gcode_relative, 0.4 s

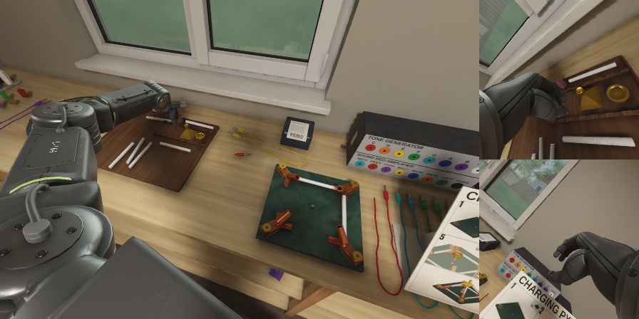R 512 -285 372, 58 27 -77, 70 32 64, 28, tips 13 19 105, 20 59 105, 5 60 105, -8 34 55, -18 33 50. L 555 629 104, -1 1 -100, -79 -62 0, 6, tips 12 -30 105, 20 -49 106, 6 -49 105, -8 -34 56, -18 -33 50. Base. Head 32 48. Camera 119 48 630, 57 35 -75, 53 -85 0

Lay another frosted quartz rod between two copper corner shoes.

T1 G91 G1 X-1.5 Y-2.0 Z0.8
T2 G91 G1 X-1.5 Y-1.2 Z1.5 A0.2 B0.0 C0.0 S6.2
M100 (base) -28.0 60.5 -5.9
